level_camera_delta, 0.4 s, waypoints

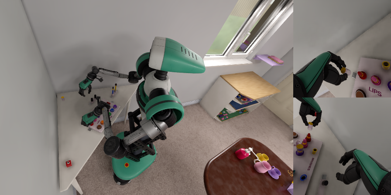R -319 876 802, 0 100 -1, -65 0 -76, 32, tips 15 23 124, 23 70 125, 6 70 126, -10 40 66, -22 39 59. L -232 920 550, -3 100 -1, 90 3 43, 16, tips 15 -30 124, 24 -62 125, 7 -60 126, -10 -40 62, -22 -39 56. Base. Camera 1019, 16 70 70, 97 -23 0

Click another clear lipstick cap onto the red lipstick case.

R500501499500500500499t500500500i500500500m500500500r500500500l500500500 L503490545500493500485t500493498i500503499m500504499r500498498l501499499 B500500500
